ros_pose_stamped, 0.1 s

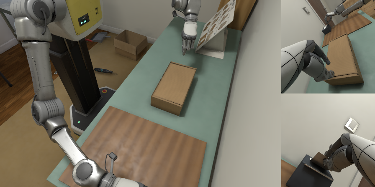R 741 -548 924, 79 2 -62, 62 2 79, 0, tips 18 45 133, 25 56 135, 7 58 134, -11 52 130. L 594 164 972, 6 -16 -98, -35 92 -17, 11, tips 15 -32 135, 17 -70 135, 7 -48 80, -11 -44 72. Base. Camera 726 -633 1525, -29 58 -76, 90 44 0
right_pose: {position: {x: 0.7406, y: -0.5483, z: 0.9237}, orientation: {x: 0.624, y: 0.648, z: 0.313, w: 0.305}}
right_gripper: {position: 0.0000}
right_thumb: {thumb_x: 0.0177, thumb_y: 0.0449, thumb_z: 0.1328}
right_index: {index_x: 0.0248, index_y: 0.0558, index_z: 0.1355}
right_middle: {middle_x: 0.0067, middle_y: 0.0579, middle_z: 0.1342}
right_ring: {ring_x: -0.0108, ring_y: 0.0518, ring_z: 0.1300}
left_pose: {position: {x: 0.5940, y: 0.1640, z: 0.9722}, orientation: {x: -0.179, y: 0.980, z: -0.086, w: 0.016}}
left_gripper: {position: 0.0110}
left_thumb: {thumb_x: 0.0154, thumb_y: -0.0315, thumb_z: 0.1347}
left_index: {index_x: 0.0166, index_y: -0.0699, index_z: 0.1354}
left_middle: {middle_x: 0.0071, middle_y: -0.0476, middle_z: 0.0803}
left_ring: {ring_x: -0.0108, ring_y: -0.0435, ring_z: 0.0715}
base: {forward: 0.0000, left: 0.0000, turn_left: 0.000}

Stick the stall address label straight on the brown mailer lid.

right_pose: {position: {x: 0.7495, y: -0.5481, z: 0.9473}, orientation: {x: 0.624, y: 0.648, z: 0.313, w: 0.305}}
right_thumb: {thumb_x: 0.0167, thumb_y: 0.0587, thumb_z: 0.1278}
right_index: {index_x: 0.0227, index_y: 0.0446, index_z: 0.1303}
right_middle: {middle_x: 0.0057, middle_y: 0.0546, middle_z: 0.1320}
right_ring: {ring_x: -0.0108, ring_y: 0.0515, ring_z: 0.1299}
left_pose: {position: {x: 0.5939, y: 0.1642, z: 0.9722}, orientation: {x: -0.179, y: 0.980, z: -0.087, w: 0.015}}
left_gripper: {position: 0.0115}
left_thumb: {thumb_x: 0.0151, thumb_y: -0.0320, thumb_z: 0.1344}
left_index: {index_x: 0.0159, index_y: -0.0705, index_z: 0.1359}
left_ring: {ring_x: -0.0108, ring_y: -0.0439, ring_z: 0.0714}
base: {forward: -0.0001, left: 0.0000, turn_left: 0.000}
